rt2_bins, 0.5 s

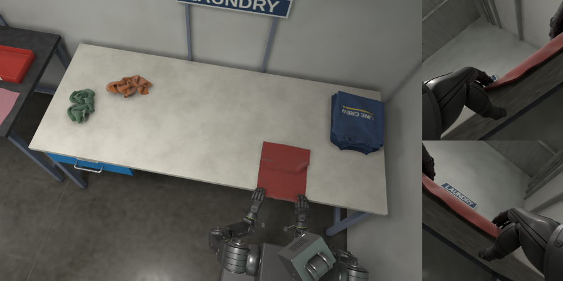R 486 -102 778, 96 17 -21, 20 3 98, 57, tips 13 6 104, 18 74 105, 3 76 105, -11 74 102, -23 75 92. L 486 93 778, 96 -17 -21, -20 4 -98, 57, tips 13 -7 105, 17 -75 105, 3 -76 105, -10 -74 102, -23 -75 92. Base. Camera -99 302 2467, 45 6 -89, 18 -98 2

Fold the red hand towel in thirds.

0 126 128 132 128 128 128 115 128 137 128 128 123 128 128 124 128 128 121 128 128 123 128 126 128 133 128 128 128 105 128 122 129 128 134 128 128 134 128 128 132 128 128 131 128 128 128 128
